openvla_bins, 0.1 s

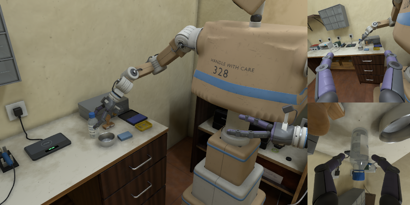R -295 95 1097, -64 76 6, 40 41 -82, 68, tips 0 -44 146, 0 41 147. L 262 68 692, -84 -17 51, 54 -24 81, 126, tips 0 75 146, 0 -74 147. Camera 1431, 0 -90 -44

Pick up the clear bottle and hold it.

127 129 128 128 128 128 111 128 123 129 128 135 130 128 128 128 128 128 128 255 128 128 128 128 128 128
